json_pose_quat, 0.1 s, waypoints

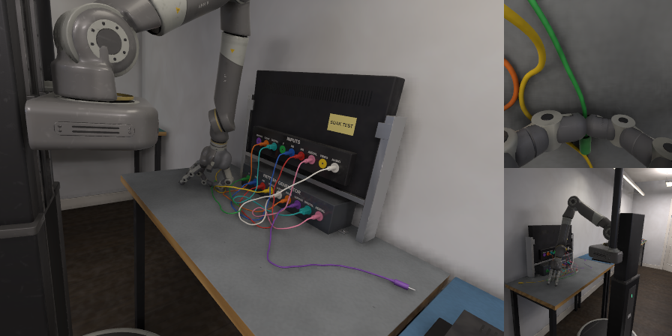R 414 316 6, 3 29 -96, -83 55 14, 0, tips 0 -13 158, 30 111 168, 0 6 161, -30 109 168. Base. Camera 93 -637 391, 43 85 -28, 90 -42 11
{"arm": {"position": [0.414, 0.316, 0.006], "rotation": [0.082, -0.461, 0.875, 0.121], "gripper": 0.000, "thumb": [0.000, -0.013, 0.158], "index": [0.030, 0.111, 0.168], "middle": [0.000, 0.006, 0.161], "ring": [-0.030, 0.109, 0.168]}, "base": [0.000, 0.000, 0.000]}

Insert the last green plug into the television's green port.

{"arm": {"position": [0.414, 0.316, 0.016], "rotation": [0.080, -0.464, 0.874, 0.121], "thumb": [0.000, 0.009, 0.142], "index": [0.030, 0.100, 0.174], "middle": [0.000, -0.027, 0.132], "ring": [-0.030, 0.097, 0.176]}}
